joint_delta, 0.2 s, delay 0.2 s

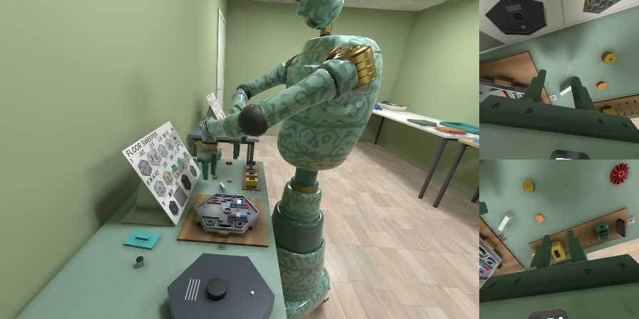R joints 62 34 -96 115 86 -97 -49, 321 -112 122, 0 0 -100, -27 -96 0, 29. L joints 63 8 -92 69 90 -88 56, 445 18 77, 0 0 -100, -57 -82 0, 46. Torso joints 454. Base. Camera 411 883 512, -10 -92 -38, -99 8 6

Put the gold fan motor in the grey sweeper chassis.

R500499500499501500499500 L500500500499500501499500 B492514389
